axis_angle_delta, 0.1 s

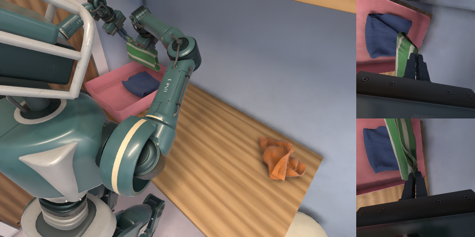R 631 51 1046, 54 14 -83, 83 -24 50, 4. L 681 229 1046, 45 -23 -86, 83 -24 50, 4. Base. Camera -145 -386 1475, 65 24 -72, 37 -93 2

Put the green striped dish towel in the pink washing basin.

right position: 0.0 0.0 0.0; rotation: -0.61 0.75 0.27 0.1; gripper: 0.3
left position: 0.0 0.0 0.0; rotation: 0.35 0.47 0.81 0.1; gripper: 0.2
base: 0.4 0.0 0.3
